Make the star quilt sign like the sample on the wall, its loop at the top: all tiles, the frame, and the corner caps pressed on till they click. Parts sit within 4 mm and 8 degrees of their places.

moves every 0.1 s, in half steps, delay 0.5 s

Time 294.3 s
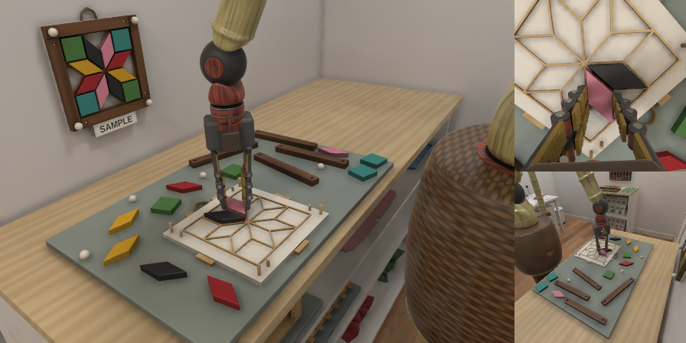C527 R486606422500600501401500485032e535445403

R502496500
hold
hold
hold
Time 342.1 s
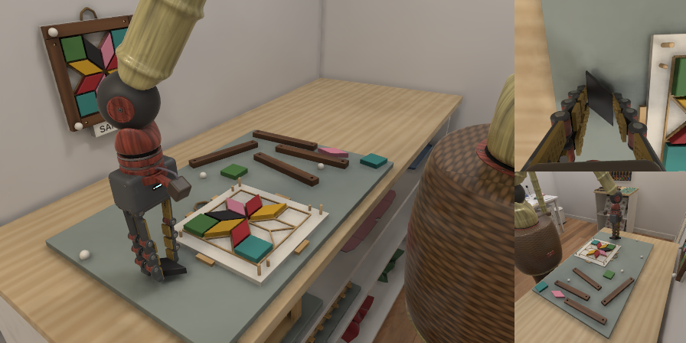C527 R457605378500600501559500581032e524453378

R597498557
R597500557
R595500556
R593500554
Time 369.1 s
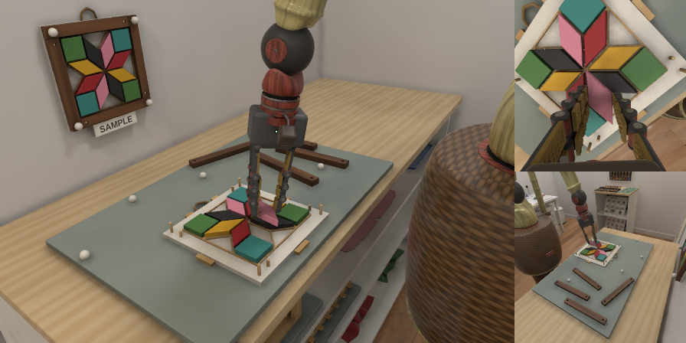C527 R501598400485599499598515515033e552433391

hold
hold
hold
hold
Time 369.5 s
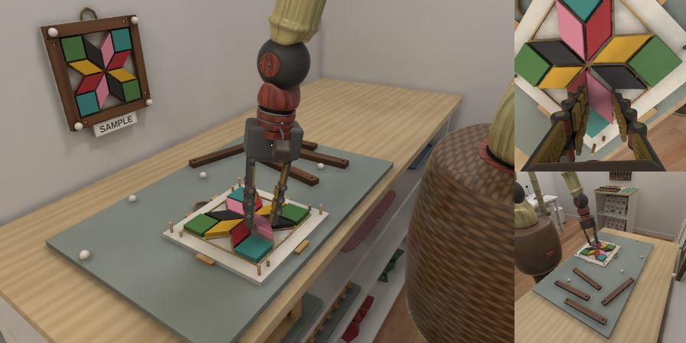C527 R500601399484599498598516514033e551436391

R504496501
R506496503
hold
hold
hold
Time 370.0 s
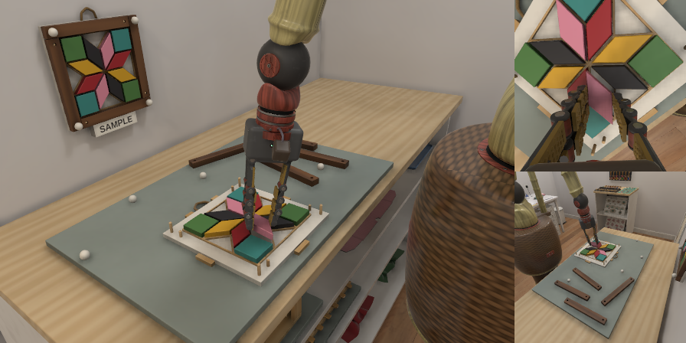C527 R500601399484599498598516514033e550436391

R502504500
R502510500
R504512501
R504508501
R502506500
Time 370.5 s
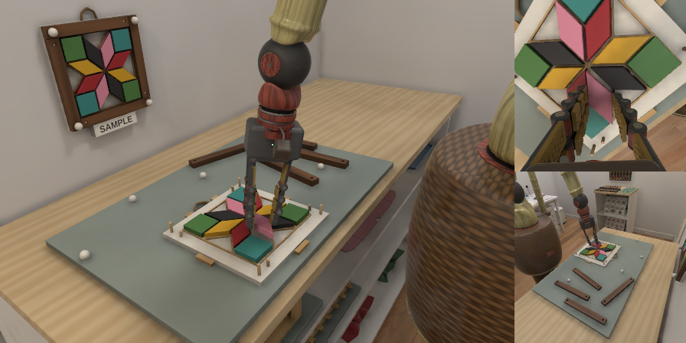C527 R500601400484599498598516514033e551436391

R502506500
hold
hold
hold
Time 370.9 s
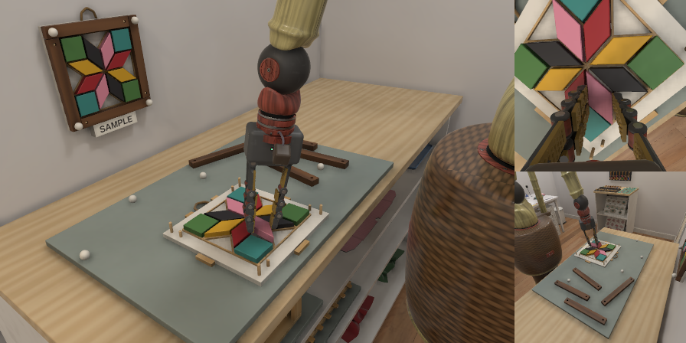C527 R500604400484599498598516514033e549438392

R504498499
R504498499500500500510
R502498500500500500508
hold
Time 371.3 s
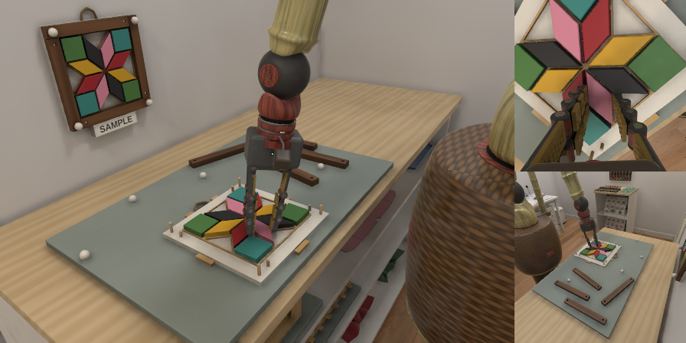C527 R500605400484599498598516514033e549439392

hold
hold
hold
hold
hold
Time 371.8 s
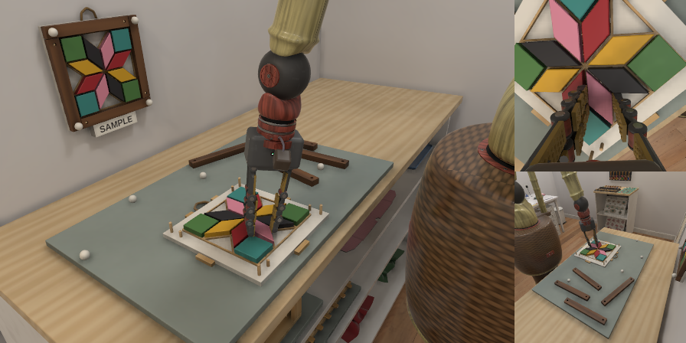C527 R500605400484599498598516514033e548439392

hold
hold
R504494501
R504480501
R505464507500500500494
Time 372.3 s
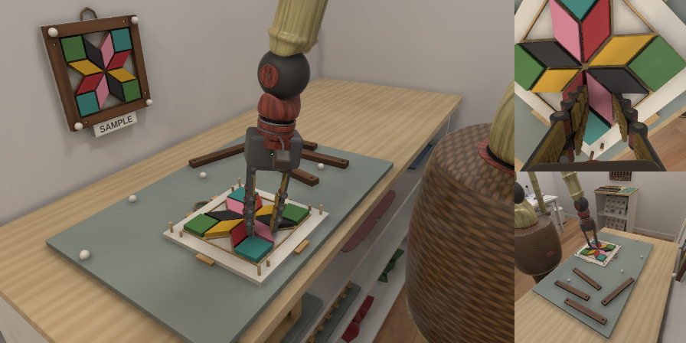C527 R500605400484599498598516514039e548439392

R508452529502494498500
R516452557505490497500
R520468586507484497500
R525486605507478495500
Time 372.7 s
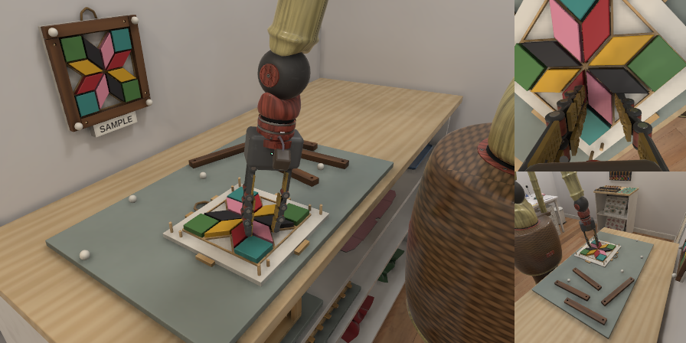C527 R500604400484599498598516514041e549438392

R526496613507476493500
R526498613507474491500
R528500611507472491500
R528498611505470491500
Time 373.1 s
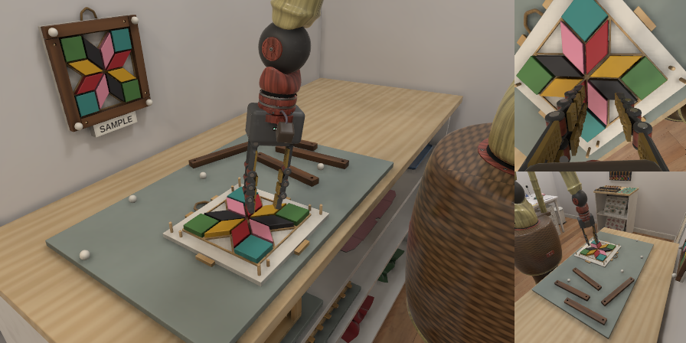C527 R502595411486599500597514522039e555432396

R526498611503470490500
R526498611503472490500
R527504605503476492500
R522510596503480494500
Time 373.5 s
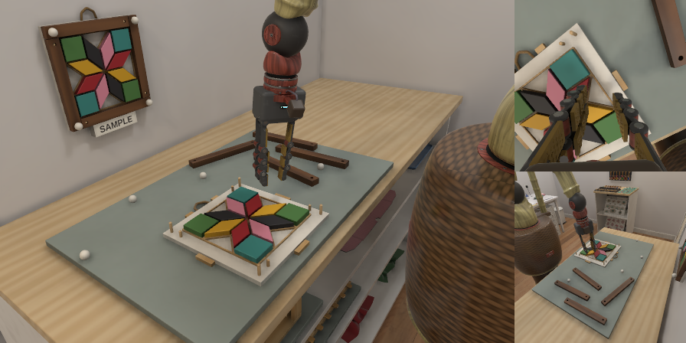C527 R508595435491600501591508541035e557433409

R518526571501484496500
R512538544501490496500
R507534519
R502522502502498500500
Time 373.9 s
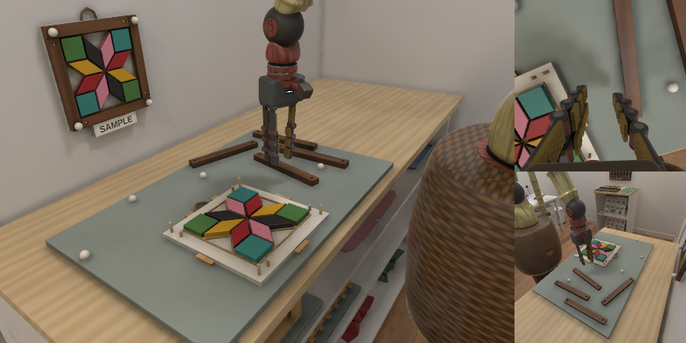C527 R513595459497600501581502559035e558437421

R503510496502498500500
hold
hold
hold
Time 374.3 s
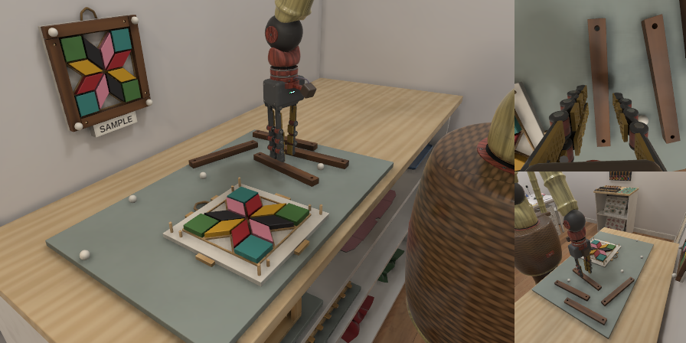C527 R515602470500600500576500565035e556444430

hold
hold
R500496500
hold
